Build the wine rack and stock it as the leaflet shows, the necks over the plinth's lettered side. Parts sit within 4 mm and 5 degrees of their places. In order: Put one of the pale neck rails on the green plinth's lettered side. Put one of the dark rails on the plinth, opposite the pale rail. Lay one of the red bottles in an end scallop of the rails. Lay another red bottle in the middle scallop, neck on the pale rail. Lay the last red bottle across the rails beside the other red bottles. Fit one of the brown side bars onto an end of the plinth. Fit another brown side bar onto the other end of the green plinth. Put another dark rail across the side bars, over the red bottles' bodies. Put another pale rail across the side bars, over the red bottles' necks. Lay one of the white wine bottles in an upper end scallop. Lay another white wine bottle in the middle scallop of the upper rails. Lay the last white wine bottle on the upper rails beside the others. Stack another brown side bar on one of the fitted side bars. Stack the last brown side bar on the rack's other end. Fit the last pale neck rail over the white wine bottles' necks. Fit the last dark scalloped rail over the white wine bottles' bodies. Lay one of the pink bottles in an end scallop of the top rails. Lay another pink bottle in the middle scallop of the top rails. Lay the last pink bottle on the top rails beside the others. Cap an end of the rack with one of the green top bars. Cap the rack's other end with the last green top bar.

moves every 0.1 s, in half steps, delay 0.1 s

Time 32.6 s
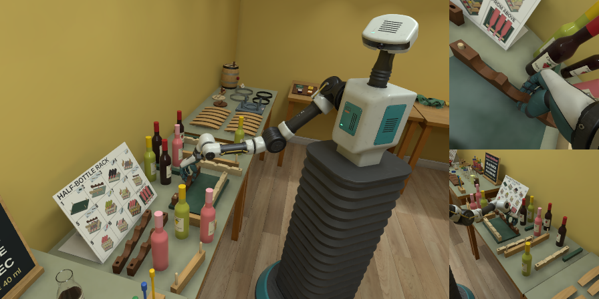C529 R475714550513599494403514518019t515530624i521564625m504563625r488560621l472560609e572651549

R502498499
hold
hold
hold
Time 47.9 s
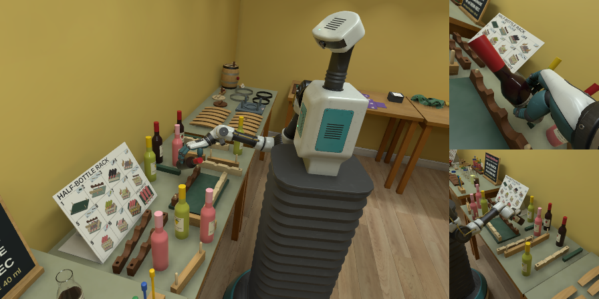C529 R473694556467591475413460471051t516514624i521579625m503580625r488578621l472576609e587665562

R531498497527472504500
R528498496527472504500
R529498497527472504500
R529498497527472504500t500536490r499497500
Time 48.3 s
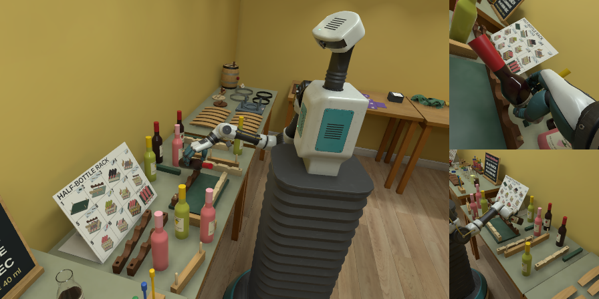C529 R479695556467594487423466447051t517514625i521579625m504580625r488578621l472576609e590665565

R529500497526472505500
R526500496526472505500
R525502499526472505500
R525504497526472505500
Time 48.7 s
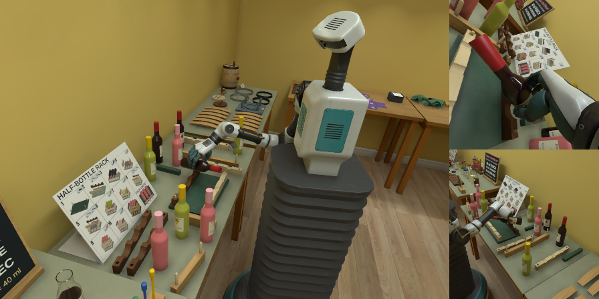C529 R485696556466594498437475426051t516514624i521579625m504580625r487578622l472576609e593664566

R523506498526472505500
R521506498526472505500
R518508497526470505500t499535490m501488497r501496500
R514512497526470505500
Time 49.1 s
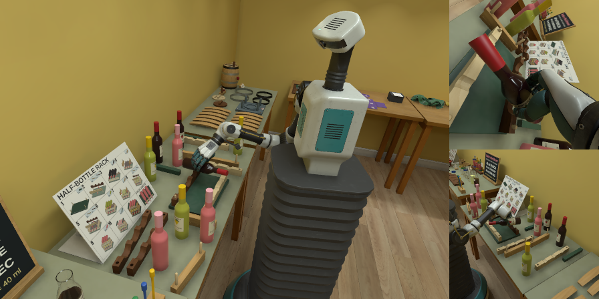C529 R489699557461592508455489411051t516514624i521579625m504580625r487578622l472576609e594664566

R509510496521472505500
R506504498514482503500
hold
hold
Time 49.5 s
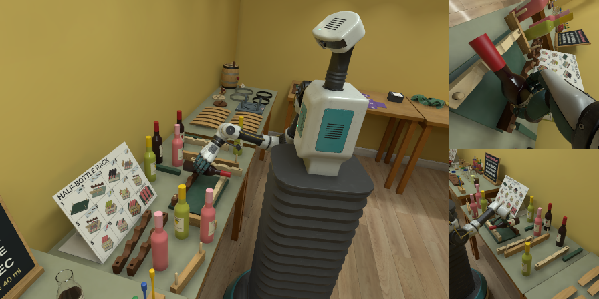C529 R490702557457589513470500405051t516514624i521579625m504580626r487578622l472576609e593665564

hold
R499502498501498504500
R500512500502496506500t498535490r500495499
R502520499501496504500
R502520499
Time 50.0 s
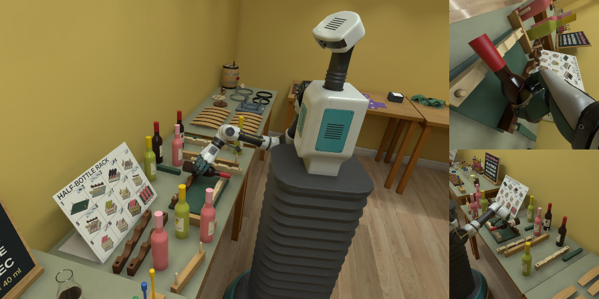C529 R490704558455588513472500404051t516514624i521579625m504580626r487578622l472576609e594665563

R501518497
R501514497
R501508497
R501502497
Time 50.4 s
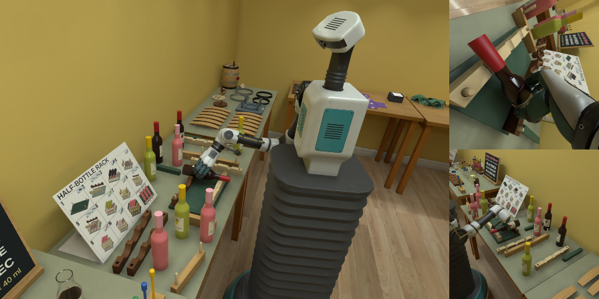C529 R490709558454588513473500404051t515514624i521579625m504580626r487578622l472576609e594666562

R501498497
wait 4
R502496499
hold
hold
R502500499t498518497i500491499m500494499r501498500
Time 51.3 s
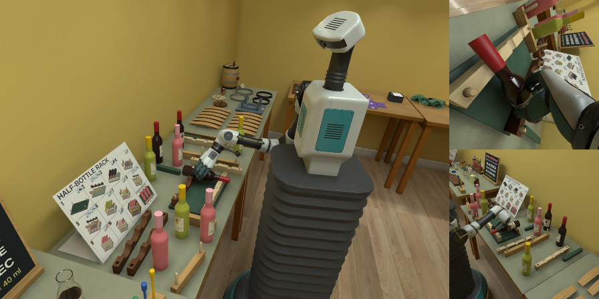C529 R490710558454588513472500404051t515514624i521579625m504580626r487578622l472576609e594666561

Rt501500500i500499500m500499500r500499500
Rt500498500i500502500m500502500r500502500l500502500
Rt500496500i500504500m500504500r500504500l500505500
Rt500489500i500510500m500510500r500509500l500512500
R501498497t500491500i500510500r500510500l501509500
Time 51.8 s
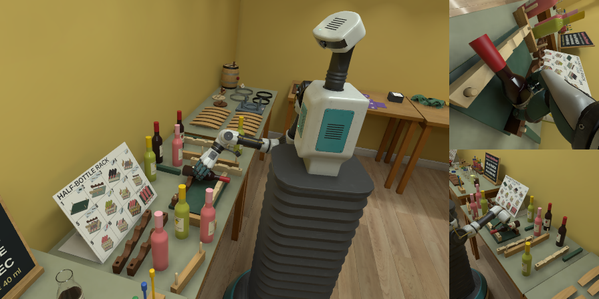C529 R490710558454588513472500404058t515511624i521583625m504584626r487581622l472580609e594666561

Rt500496500i500504500m500503500r500506500
Ri500498500m500498500l500502500
R499482498t500502500i500497500m500497499
R499454498r500499500l500502500
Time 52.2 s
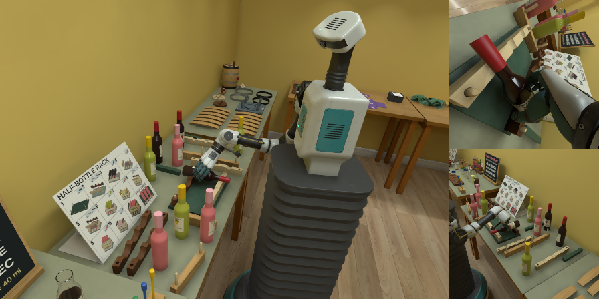C529 R490710558454588513472500404069t515505624i521589625m504589626r487589622l473589609e594666561

R500436500502500499500
R500436500506496500500
R501448502516492502500t500495500i500505500m500505500r500505500l500505498
R503458507527488503500l499506498
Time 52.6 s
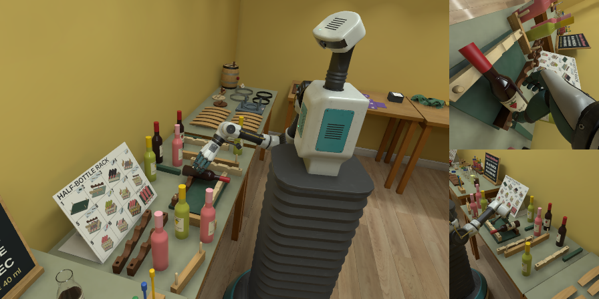C529 R490698558454587515474503403068t515505624i521588625m504588625r487588622l473588609e593665565

R508468516533486502500t500496500
R512472525535484502500
R516476535534486500500
R516478541534486500500
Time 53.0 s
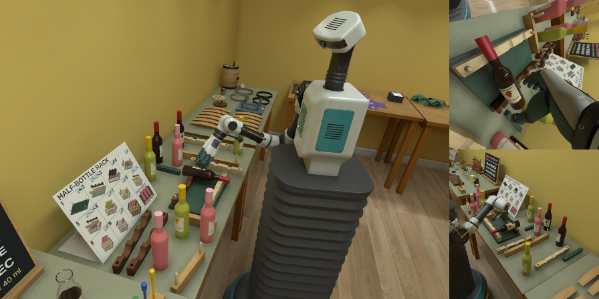C529 R492692563450581530484525405077t515501624i521593625m504592625r487593622l472594607e592665563

R517482545536486499500
R519484549535488497500
R519486550535488497500
R520486552535488497500
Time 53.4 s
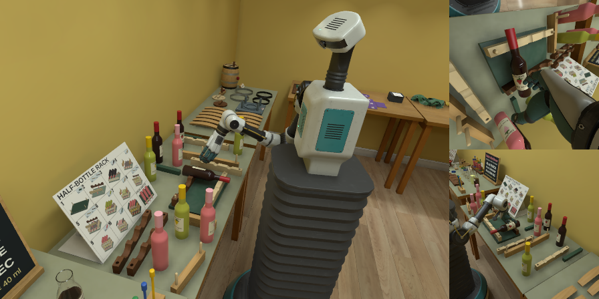C529 R495688574447572544493549413077t515500624i521593625m504592625r487593622l472594607e593665565

R521486554535486497500
R519486555535486497500
R519488555535488497500
R519488555535488495500
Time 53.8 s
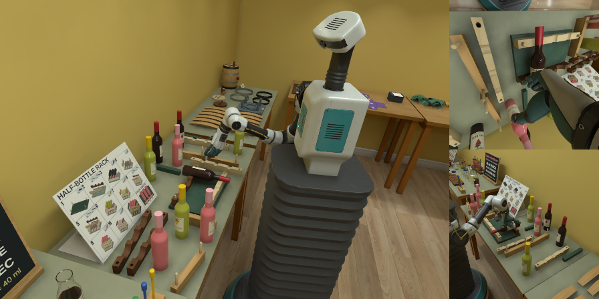C529 R499685587443560556503570428077t515500624i521593625m504592625r487593622l472594607e597663570

R519488555536488493500
R517488556536488493500
R517488556534488493500
R517488556534488493500
